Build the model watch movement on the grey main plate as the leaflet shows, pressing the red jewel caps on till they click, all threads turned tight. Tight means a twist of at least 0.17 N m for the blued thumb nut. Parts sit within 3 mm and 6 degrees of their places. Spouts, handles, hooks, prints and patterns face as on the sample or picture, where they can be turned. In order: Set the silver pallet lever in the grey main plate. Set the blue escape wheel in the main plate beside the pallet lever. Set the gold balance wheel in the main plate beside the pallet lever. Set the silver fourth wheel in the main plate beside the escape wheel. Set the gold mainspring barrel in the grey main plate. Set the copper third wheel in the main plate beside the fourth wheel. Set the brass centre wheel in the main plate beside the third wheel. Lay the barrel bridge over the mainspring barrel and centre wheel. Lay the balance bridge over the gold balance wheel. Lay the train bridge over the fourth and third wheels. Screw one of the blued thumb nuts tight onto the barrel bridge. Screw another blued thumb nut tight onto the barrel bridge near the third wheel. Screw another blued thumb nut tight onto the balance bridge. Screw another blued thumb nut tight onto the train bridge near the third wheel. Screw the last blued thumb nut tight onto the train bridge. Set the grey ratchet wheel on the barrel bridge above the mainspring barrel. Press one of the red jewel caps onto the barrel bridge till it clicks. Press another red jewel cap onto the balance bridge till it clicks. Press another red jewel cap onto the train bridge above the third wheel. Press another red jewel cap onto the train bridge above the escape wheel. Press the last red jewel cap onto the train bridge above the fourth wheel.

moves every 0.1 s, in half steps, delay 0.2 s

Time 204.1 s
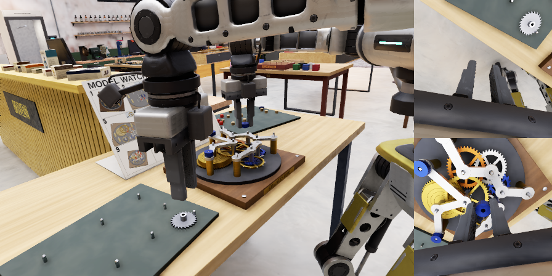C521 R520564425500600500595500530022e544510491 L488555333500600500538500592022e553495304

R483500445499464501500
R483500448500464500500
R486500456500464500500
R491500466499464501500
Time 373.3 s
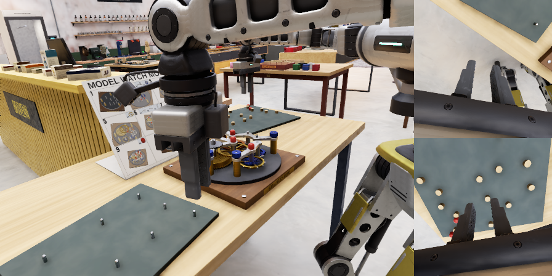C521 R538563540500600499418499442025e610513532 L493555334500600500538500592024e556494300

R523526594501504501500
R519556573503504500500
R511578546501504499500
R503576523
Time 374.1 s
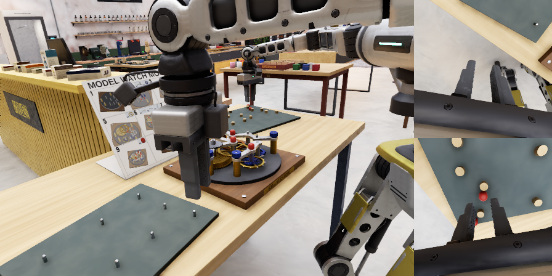C521 R545582565500600500416500446025e607514532 L493555334500600500538500592024e556494300

hold
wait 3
R497500500
hold
hold
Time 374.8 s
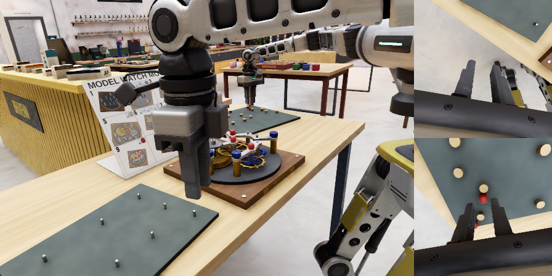C521 R544582565500600500415500447025e607514532 L493555334500600500538500592024e556494301

hold
R501514499
R501526499
R500532497
R500528500
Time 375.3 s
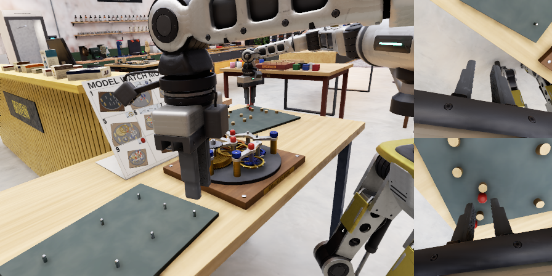C521 R544585565500600500415500447025e606515532 L493555334500600500538500592024e556494301

R500522500
R501514499
R500506500
R500502500
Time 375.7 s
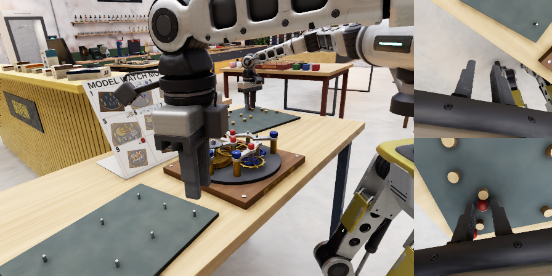C521 R544590565500600500415500447025e605515532 L493555334500600500538500592024e556494301

hold
R500500500500500500475
hold
hold
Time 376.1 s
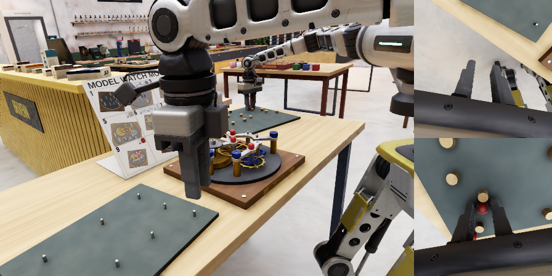C521 R544590565500600500415500447024e605515532 L493555334500600500538500592024e556494301

hold
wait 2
R500474500
R499446499
R500418492
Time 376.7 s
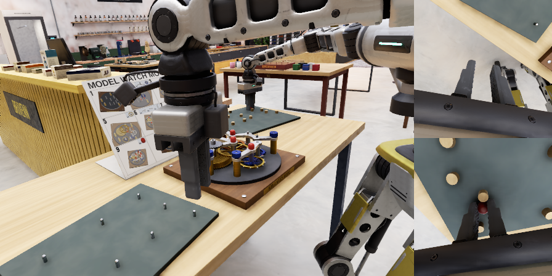C521 R544588565500600500415500447015e606515532 L493555334500600500538500592024e556494300

R498404479
R496410455
R493430427
R491458405
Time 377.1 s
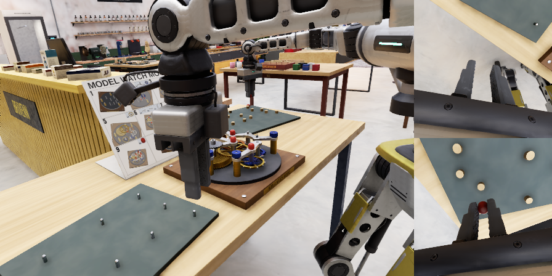C521 R544567558499600500415500447015e610513532 L493555334500600500538500592024e556494301

R489482393
R488496389
R488500389
R488502389
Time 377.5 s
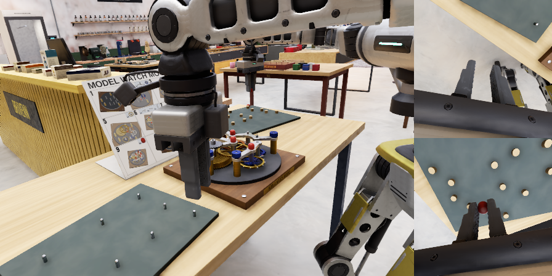C521 R541563538500600501415500447015e613512532 L493555334500600500538500592024e556494301

R489502387
R488502389
R488500389
R488500389
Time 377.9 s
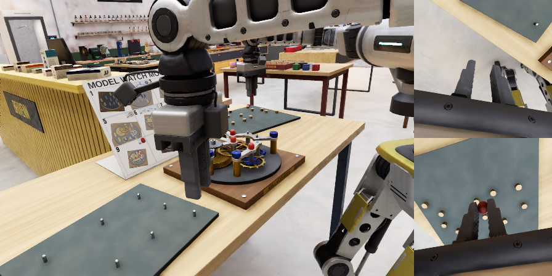C521 R539563514500600501415500447015e609513532 L493555334500600500538500592024e556494301

R488500389
R488500389e429510490
R489502390e423506485
R488500391e417508476
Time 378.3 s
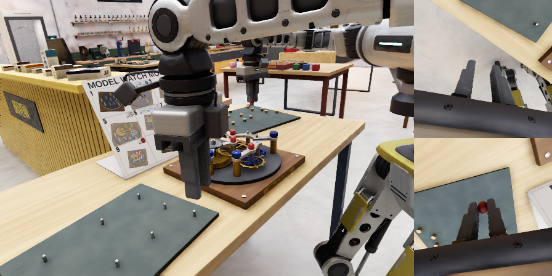C521 R536563487500600500415500447015e595515530 L493554334500600500538500592024e556494301

R488500391e410510467
R488500389e406510457
R488500389e405506448
R489500390
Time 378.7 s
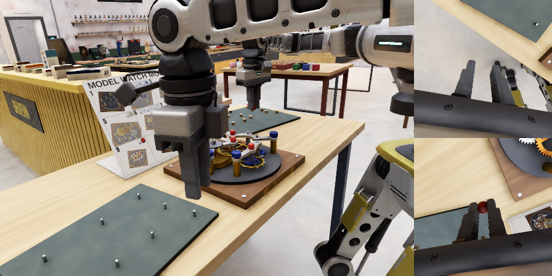C521 R533564463500600500415500447015e576517523 L493555334500600500538500592024e556494301

R489500390
R488502391
R488508397
R491518422
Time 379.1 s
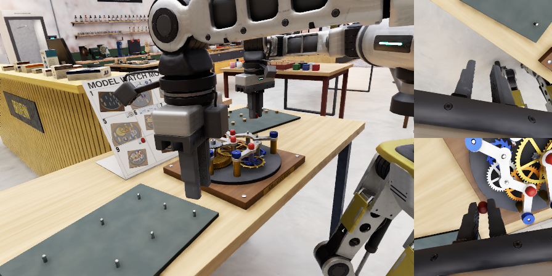C521 R531564442500600500415500447015e556519508 L493555334500600500538500592024e556494301

R496526452
R498520479
R500508494
hold
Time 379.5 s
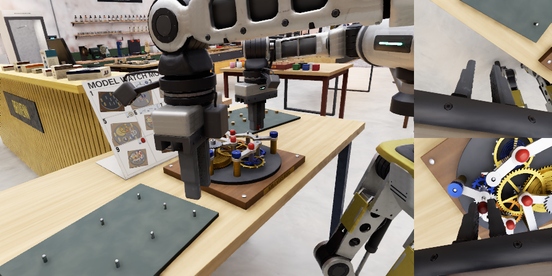C521 R529568430500600500415500447015e549521499 L493555334500600500538500592024e556494301

hold
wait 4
R501508501
R501516501
R500518500
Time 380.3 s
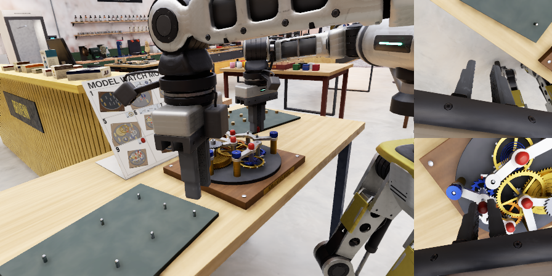C521 R530569430500600500415500447015e549521499 L493555334500600500538500592024e556494300

R500514500
R500508500
hold
hold
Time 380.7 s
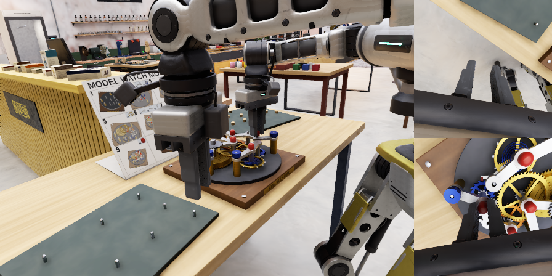C521 R530571430500600500415500447015e549523499 L493555334500600500538500592024e556494300

hold
R500506500
R501512501
R501514501
R501518501
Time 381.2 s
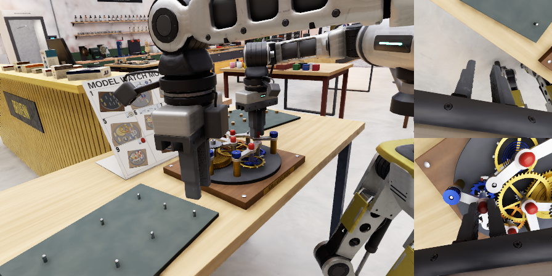C521 R530572430500600500415500447015e549523499 L493555334500600500538500592024e556494300

R501524501
R501528501
hold
R500526503
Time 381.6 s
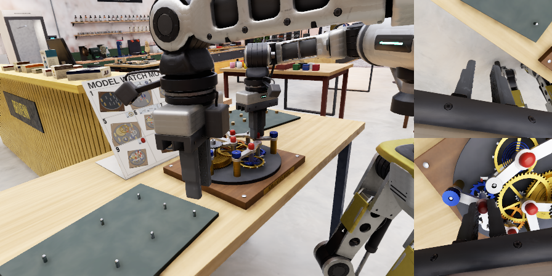C521 R530572430499600500415499447015e549524499 L493554334500600500538500592024e556494301

hold
hold
R500512503
R500500503
R500498503
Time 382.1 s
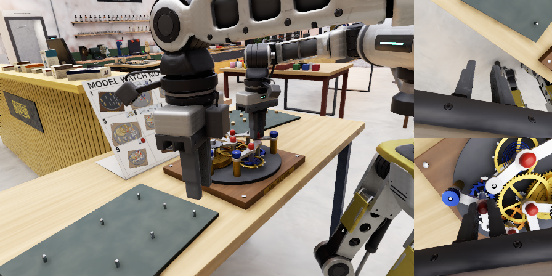C521 R530573430499600500415499447015e549524499 L493555334500600500538500592024e556494300

hold
hold
hold
R500498503500500500510
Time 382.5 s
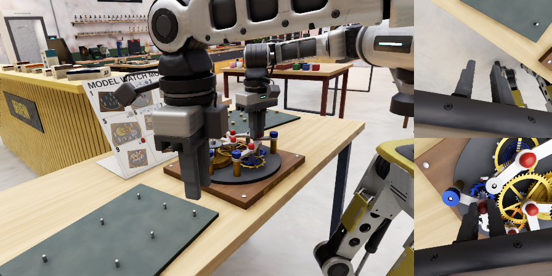C521 R530573430500600500415500447015e549524499 L493555334500600500538500592024e556494300

hold
R500498500
hold
hold
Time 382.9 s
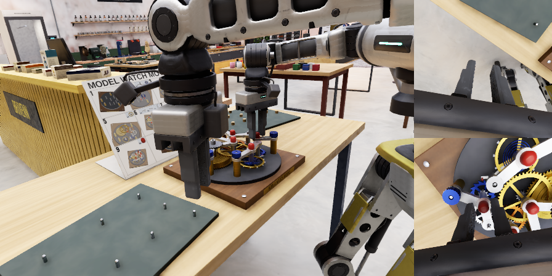C521 R530572430500600499415499447025e549524500 L493554334500600500538500592024e556494301

hold
R501476501
R500456508e500470506
R504456540500502500500
